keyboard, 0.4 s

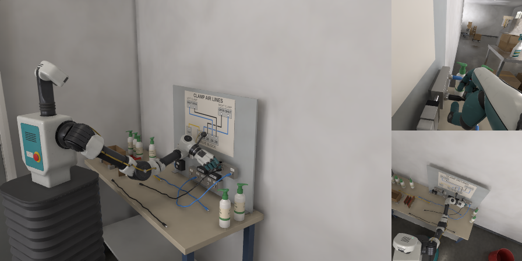R 117 616 1536, 60 80 4, 39 -25 -89, 14, tips 17 27 107, 17 68 107, 6 43 73, -10 41 64, -22 40 58. Base. Camera 809, 0 26 97, 100 0 0

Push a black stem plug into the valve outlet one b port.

> a10 r13 ring 0 0 1 little 0 0 1
